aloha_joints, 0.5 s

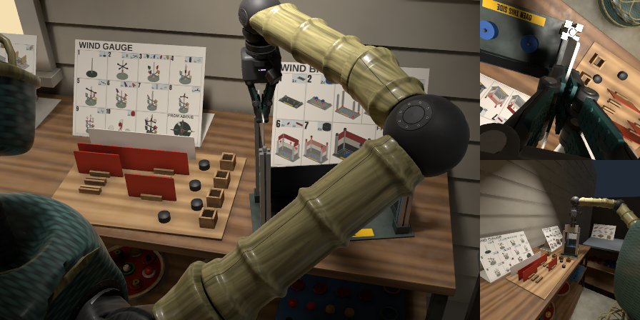R joints 134 40 66 105 123 89 27, 665 -139 343, 0 0 -100, -50 86 0, 2. Torso joints 515. Base. Camera -322 -611 1040, 70 38 -61, 45 -89 -3
[2.342, 0.692, 1.153, 1.830, 2.155, 1.548, 0.477, 0.02, 0.515, 0.000, 0.000, 0.000]

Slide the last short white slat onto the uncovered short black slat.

[2.307, 0.704, 1.122, 1.882, 2.109, 1.483, 0.498, 0.00, 0.515, 0.000, 0.000, 0.000]
